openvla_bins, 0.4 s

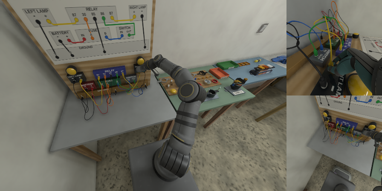R -36 -191 778, -20 -5 98, -96 20 -19, 0, tips 15 31 104, 14 49 104, 5 38 53. Base. Head -15 48. Camera 669, 0 -67 -74

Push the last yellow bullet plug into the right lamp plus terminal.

129 125 132 128 128 128 0 128 128 128 128 128 128 128 128 128 128 128 128 128 128
